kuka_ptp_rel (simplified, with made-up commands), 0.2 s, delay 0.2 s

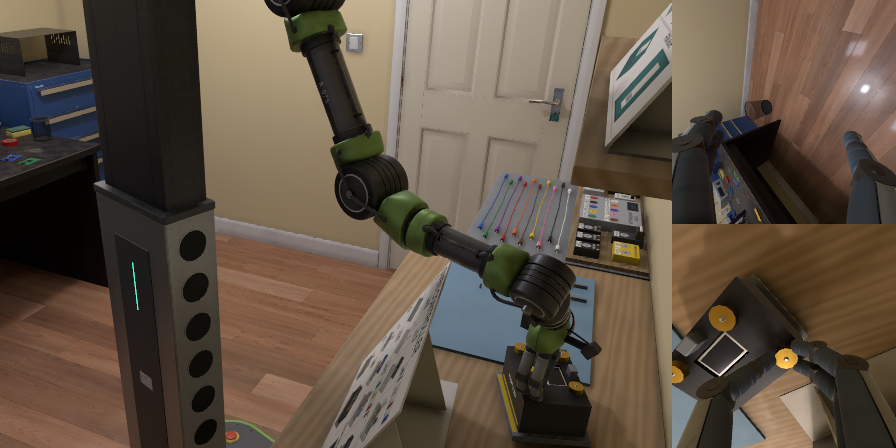R joints 93 23 64 40 -89 86, 126 -737 949, -1 1 -100, -100 0 1, 15, tips 0 -16 144, 12 16 146, -12 16 146. L joints 81 -1 88 0 -83 -46, 216 647 918, 54 41 -74, -62 -40 -67, 126, tips 0 75 145, 12 -74 147, -12 -74 147. Torso joints 822. Base. Camera -751 -1027 1620, 69 59 -41, 66 -75 3

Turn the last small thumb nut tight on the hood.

R: PTP_REL {A1 -0.36, A2 -1.03, A3 2.08, A4 -2.20, A5 2.63, A6 6.31}
R: GRIP(0.9)
R: SET_thumb({thumb_x 0.0, thumb_y -6.7, thumb_z 2.5})
R: SET_index({index_x 0.0, index_y 6.1, index_z 1.5})
R: SET_middle({middle_x 0.0, middle_y 5.9, middle_z 1.5})
